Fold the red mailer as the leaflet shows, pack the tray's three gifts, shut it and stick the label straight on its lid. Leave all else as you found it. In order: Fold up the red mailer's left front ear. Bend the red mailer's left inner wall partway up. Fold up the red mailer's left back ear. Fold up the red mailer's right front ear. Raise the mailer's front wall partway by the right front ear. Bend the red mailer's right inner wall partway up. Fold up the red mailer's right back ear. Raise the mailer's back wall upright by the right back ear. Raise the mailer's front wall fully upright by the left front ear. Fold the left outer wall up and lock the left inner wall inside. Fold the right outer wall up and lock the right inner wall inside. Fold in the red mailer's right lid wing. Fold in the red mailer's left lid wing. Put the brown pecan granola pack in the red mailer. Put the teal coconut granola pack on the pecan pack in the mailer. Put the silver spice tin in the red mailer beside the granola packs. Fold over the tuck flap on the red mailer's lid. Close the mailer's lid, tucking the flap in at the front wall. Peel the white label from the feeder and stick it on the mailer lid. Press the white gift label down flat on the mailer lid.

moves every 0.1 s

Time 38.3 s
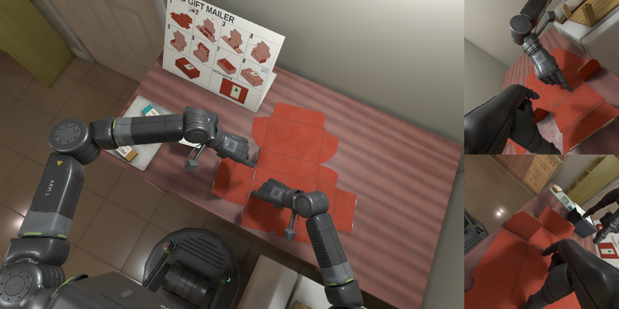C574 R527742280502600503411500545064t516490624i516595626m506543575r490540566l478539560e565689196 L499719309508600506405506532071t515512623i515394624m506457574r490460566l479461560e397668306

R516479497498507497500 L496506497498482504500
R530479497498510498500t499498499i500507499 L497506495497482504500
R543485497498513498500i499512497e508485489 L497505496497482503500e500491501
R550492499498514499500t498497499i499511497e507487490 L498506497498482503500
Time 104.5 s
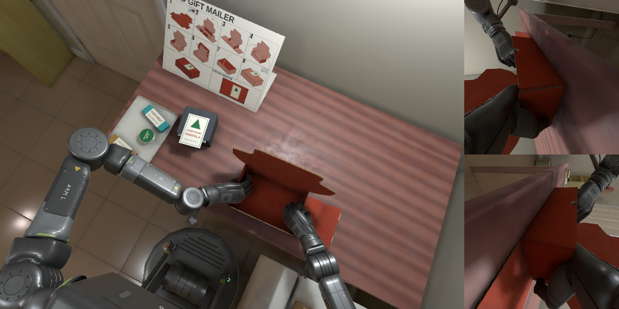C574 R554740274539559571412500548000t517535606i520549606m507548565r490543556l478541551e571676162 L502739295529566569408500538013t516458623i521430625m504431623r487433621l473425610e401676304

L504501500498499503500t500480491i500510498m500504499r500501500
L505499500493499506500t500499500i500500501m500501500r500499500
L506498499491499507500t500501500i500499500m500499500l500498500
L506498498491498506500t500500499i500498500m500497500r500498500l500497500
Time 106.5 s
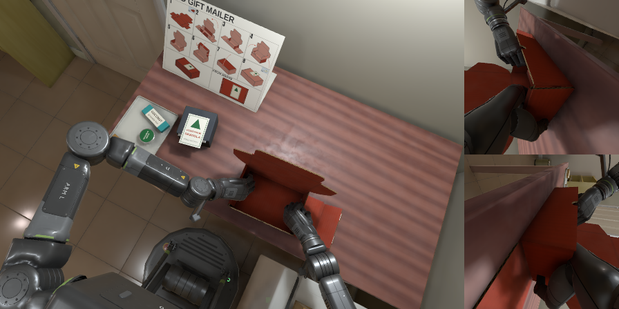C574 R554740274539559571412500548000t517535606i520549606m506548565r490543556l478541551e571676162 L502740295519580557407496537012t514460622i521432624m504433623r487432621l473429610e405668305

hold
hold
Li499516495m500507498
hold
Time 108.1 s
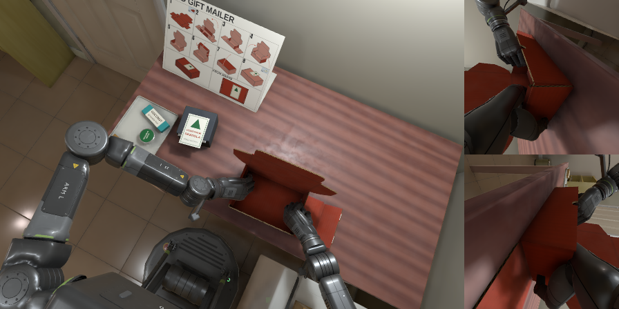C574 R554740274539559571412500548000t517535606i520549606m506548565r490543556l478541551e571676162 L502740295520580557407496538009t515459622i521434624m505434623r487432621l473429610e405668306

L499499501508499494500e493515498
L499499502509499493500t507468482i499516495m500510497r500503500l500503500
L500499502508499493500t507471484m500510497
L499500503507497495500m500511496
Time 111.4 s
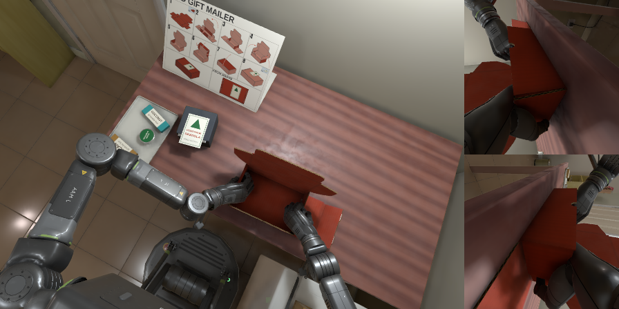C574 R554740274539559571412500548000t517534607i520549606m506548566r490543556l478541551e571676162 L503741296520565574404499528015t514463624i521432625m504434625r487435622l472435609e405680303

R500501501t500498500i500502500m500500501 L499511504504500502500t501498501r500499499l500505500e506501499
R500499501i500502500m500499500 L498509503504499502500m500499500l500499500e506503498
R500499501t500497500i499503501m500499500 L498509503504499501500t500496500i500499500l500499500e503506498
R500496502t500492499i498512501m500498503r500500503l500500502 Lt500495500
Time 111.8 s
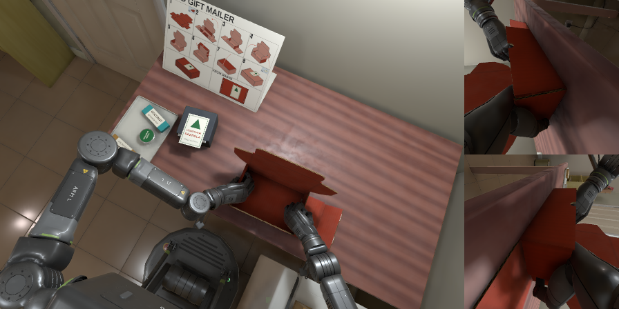C574 R554740274539559571412500548004t517531607i519553607m506547566r490542556l478541551e571675162 L503741296519565573404497528013t515460625i521431625m504433625r487433621l472435609e406679303

R499493502t500487500i498517501r500499504l500499503 Lt502485494i499508498m500505498r500501500l500501500
R499488500498499501500t499485500i498517500m500497505r500497504l501498506 Lt504471485i499517496m500510497r500503499l501502500
R500485497495498502500t499492500i499510500m500499503r500499505 Lt506462475i499521493m500512496r500505499l501503500
R500482496493497503500t500499499m500499504r500499505l500500503
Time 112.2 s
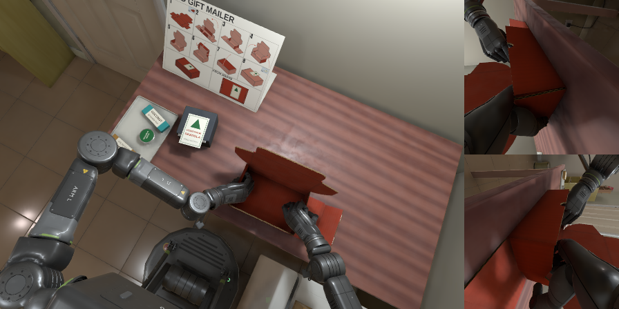C574 R554736273537562569412500547026t516517607i517571607m507545571r490540562l479539557e572671162 L503741296519565574404496528004t515456623i521437624m504436624r487434621l472435609e406679303

R499482496492497505500t500504500m500499503r500501503l500500502 Lt506463476i500518493m501512496l500503499
R501480493490499507500r500500502l500500502 Lr501505499
R504478491488502510500t500503500r500500502
R508480489488506512500
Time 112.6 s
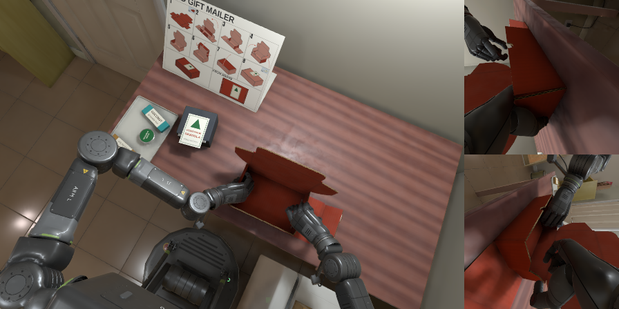C574 R555728269529574560411498546022t516521607i517572607m506544574r490540566l478539559e572666159 L503741297519565574404496528004t515456623i522438624m505436624r488435621l472436609e406679303

R510484489489509514500
R512486489490510514500
R512487490490510514500
R512487489490511513500
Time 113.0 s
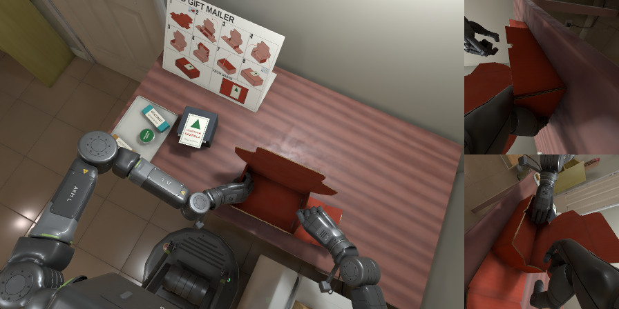C574 R559722262519588543421487560021t516521606i517572607m506544574r490540566l478539559e572663155 L503741297519565574404496528004t516456623i522438624m505436624r488435621l472436609e406679303

R512487489490511513500
R512487489490511513500
R512487489489510514500
R512487489489510514500
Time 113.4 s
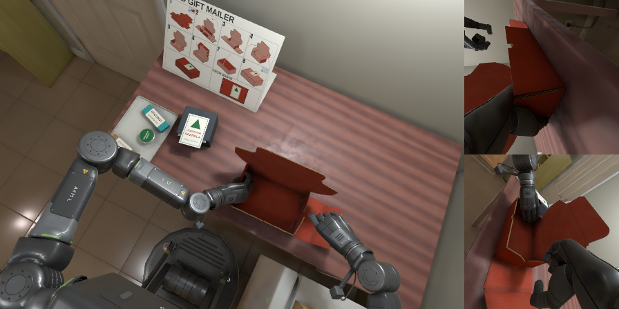C574 R563717257508595530433483572021t516521606i517572607m506544574r490540566l478539559e571661153 L503741297519565574404496528004t516456623i522438624m505436624r488435621l472436609e406679303

R512488490490510513500
R508493494494507508500
R503497498
hold
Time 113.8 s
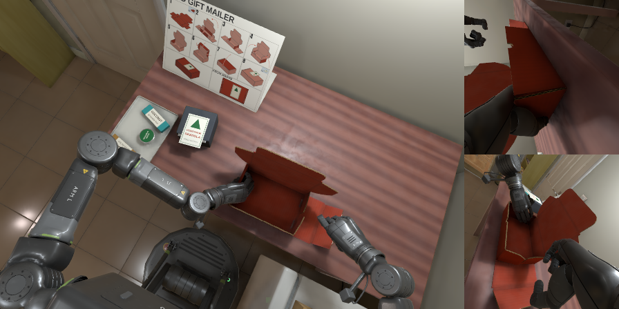C574 R566714253498598521443482580021t516521606i517572607m506544574r490540566l478539559e571660151 L503741297519565574404496528004t516456623i522438624m505436624r488435621l472436609e406679303

hold
R500500502
Rt500500501i499501502
Rt501496508i499507510m499500510r500499503l501499501
Rt502485516i501519517m498511532r499500521l502496511
Rt502474515i502524514m498540546r497523548l499507536
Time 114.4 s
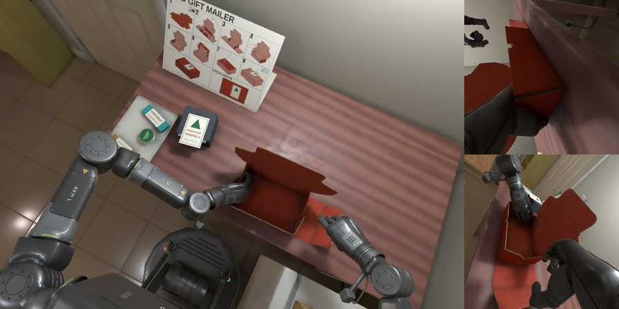C574 R566714253498598521442482580032t517516616i516582619m506544589r490538574l480537563e571660151 L503741297519565574404496528004t516456623i522438624m505436624r488435621l472436609e406679303

Rt498473507i504523505m498553537r497551550l495539546
Rt499483501i504512500m500547517r498562529l491561529
Rt498493499i503506499m500526502r500536507l494550507
Rt499497499m500512499r501518498l498528494
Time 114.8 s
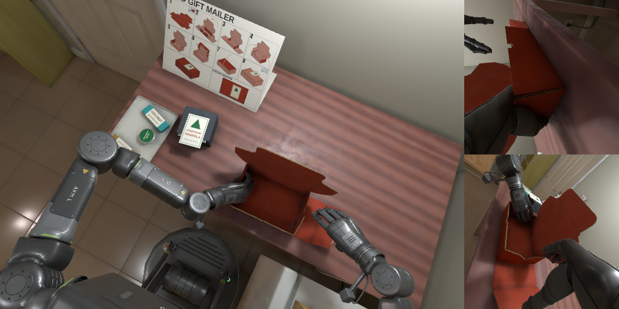C574 R566714253498598521442482580096t517490624i520605625m504599626r487595624l473586609e571660151 L503741297519565574404496528004t516456623i522438624m505436624r488435621l472436609e406679303

Rr500509498l500511495
Rt499499500l501506497
R497501502499498501500t499510502i500495501m500495500r500496499l501496502
R489504505497493501500t500516502i500490501m500489500r500488500l500492504
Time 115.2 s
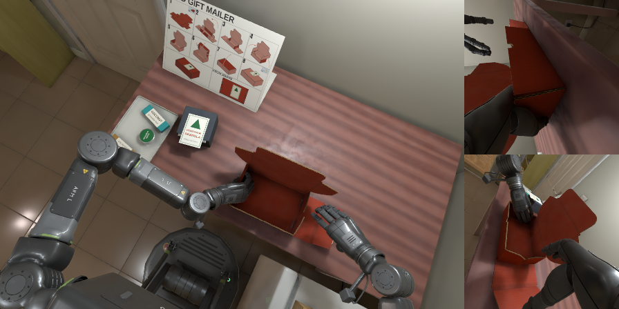C574 R566714253498598520442482579096t515490624i521603625m504605625r487604622l473601604e571660152 L503741297519565574404496528004t516456623i522438624m505436624r488435621l472436609e406679303

R479509510495489500500t500515501i500490500m500488500r500488500l500490505
R470517516494486499500t500510500i500493499m500488500r500488500l500489503
R466523519494485500500t500509499i500492499m500488500r500488500l500491502e506510536
R466527519494485500500t500504500i500490500m500490500r500495500
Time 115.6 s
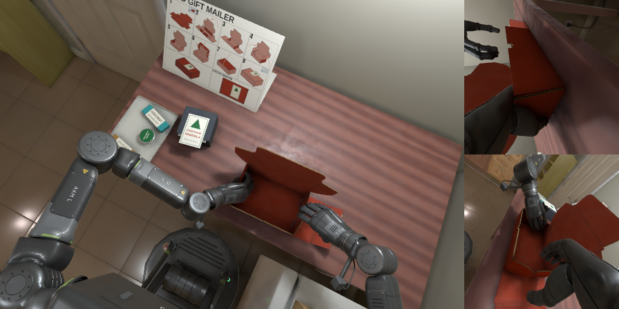C574 R555721258495599512428488568067t515508625i521590625m504589625r488587622l473587609e573664163 L503741297519565574404496528004t515456623i522438624m505436624r488435621l472436609e406679303

R471525517495486500500t500504500i500495500m500495500r500496500
R478523514496488500500t500501500m500499500
R483517513498492500500t500510499i500496500m500498500
R484508514499497500500t500499500i500499500m500499500r500499500
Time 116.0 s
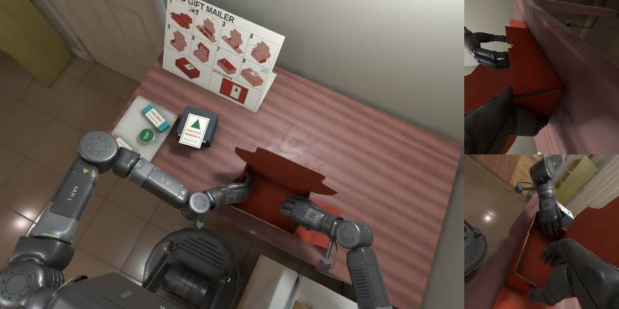C574 R545730264493600505417491555056t515513624i521584625m504583625r488584622l472585609e574669176 L503741297519565574404496528004t516456623i522438624m505436624r488435621l472436609e406679303

R482502513t500499500i500499500m500499500
R479499509t500496500
R477499504
R477500500
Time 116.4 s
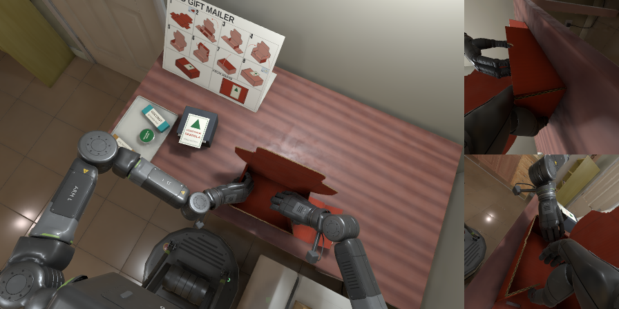C574 R537731268493600505417492555058t515510624i521583625m504583625r488583622l472585609e573670181 L503741297519565574404496528004t516456623i522438624m505436624r488435621l472436609e406679303

R479500496t500501500
R483500492
R488500491t500502500
R492500492
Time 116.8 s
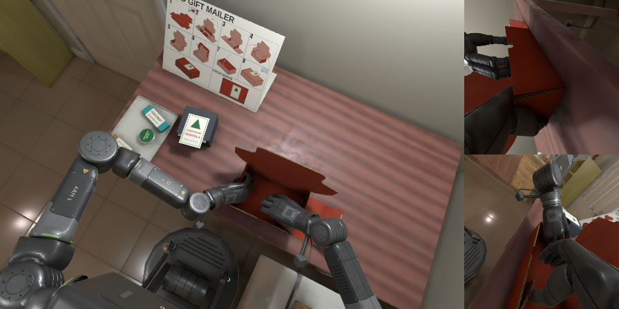C574 R530731265493600505417492555058t514510624i521583625m504583625r488583622l472585609e574670179 L503741297519565574404496528004t516456623i522438624m505436624r488435621l472436609e406679303

R495500494t501502500
Rt501503500
R502497502
R510492508
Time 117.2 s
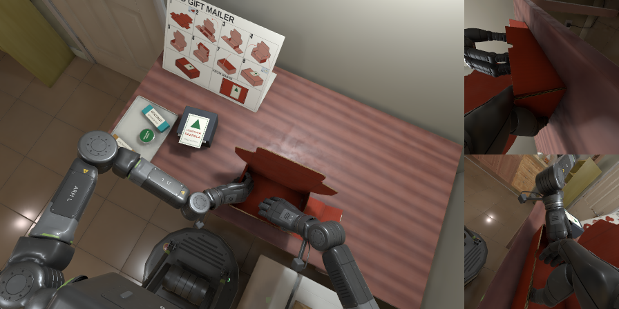C574 R529731263493600505417491555056t514512624i521583625m504583625r488583622l472585609e574670178 L503741297519565574404496528004t516456623i522438624m505436624r488435621l472436609e406679303

R519485513500501500500
R526478513499505500500e501491501
R530476507499509501500t501500500e502486492
R533482496498514502500t500499500
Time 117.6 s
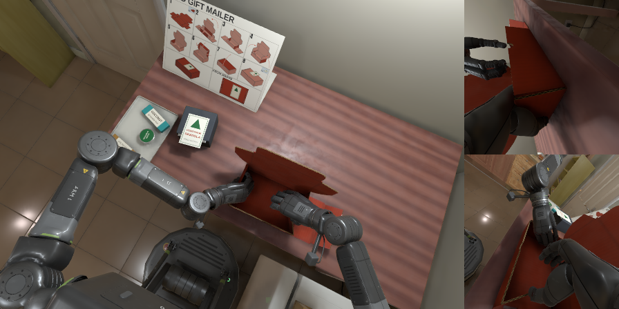C574 R537724267493600505420491559055t515513624i521583625m504583625r488583622l472585609e574667178 L503741297519565574404496528004t516456623i522438624m505436624r488435621l472436609e406678303

R534491488497517503500
R534494486497518504500
R533495486497518504500
R533497486497518504500
